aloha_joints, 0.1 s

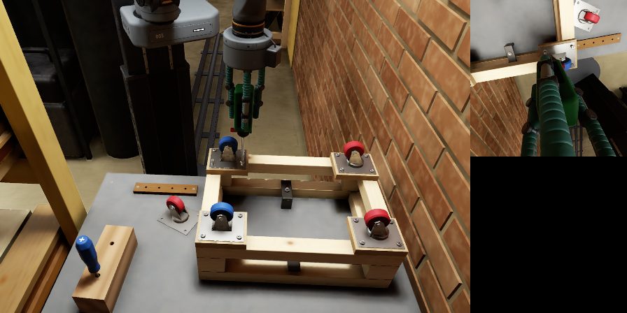R joints 10 -21 35 90 -19 64 -12, 615 48 309, 2 -2 -100, 11 -99 2, 48. Torso joints 855. Base. Camera 1233 -269 775, -69 33 -65, 42 91 1
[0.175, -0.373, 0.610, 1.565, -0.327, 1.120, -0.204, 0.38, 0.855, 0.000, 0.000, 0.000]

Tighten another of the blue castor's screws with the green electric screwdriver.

[0.177, -0.374, 0.618, 1.571, -0.319, 1.099, -0.195, 0.31, 0.854, 0.000, 0.000, 0.000]
